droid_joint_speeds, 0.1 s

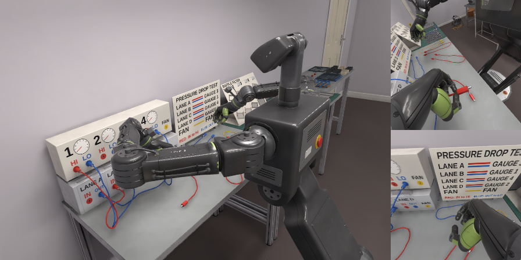R joints 86 72 -88 126 59 -52 97, 475 -206 189, 12 57 -81, 94 -33 -10, 4, tips 17 33 107, 18 61 108, 6 43 74, -10 40 66, -22 39 59. L joints 92 55 -93 95 129 -83 -51, 391 210 172, -34 8 -94, 8 100 6, 0, tips 17 -37 106, 19 -54 108, 7 -45 62, -10 -43 56, -22 -42 51. Torso joints 426. Base. Camera -299 785 738, 62 -66 -42, -75 -66 -6

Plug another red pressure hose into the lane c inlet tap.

[0.01, 0.00, 0.01, 0.00, 0.02, -0.01, -0.01, 0.95, 0.000, 0.000, 0.000, 0.000, 0.000, 0.000, 0.000, 0.000, 0.000, 0.000, 0.000, 0.000, 0.000, 0.000, 0.000, 0.19, 0.54, -0.15, 0.34, -0.05, 0.64, 0.90, 1.00, 0.000, 0.000, 0.000, 0.000, 0.000, 0.000, 0.000, 0.000, 0.000, 0.000, 0.000, 0.000, 0.000, 0.000, 0.000, -0.007, 0.000, 0.000, 0.00]
